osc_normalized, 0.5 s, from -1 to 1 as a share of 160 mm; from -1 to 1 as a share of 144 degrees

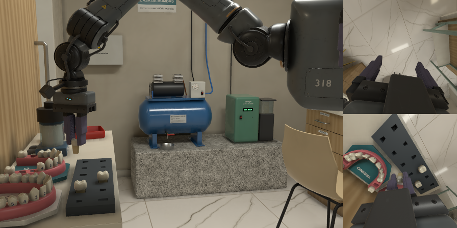R 307 -636 114, 0 0 -100, -13 99 0, 19. L 321 12 319, 0 0 -100, 0 -100 0, 94. Base. Camera 1015 -56 333, -90 -40 -17, -41 91 0

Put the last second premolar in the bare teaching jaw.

[0.099, -0.148, 0.006, -0.001, -0.003, -0.393, 0.78, 0.000, 0.000, 0.000, 0.000, 0.000, 0.000, -1.00, 0.000, 0.000, 0.000]
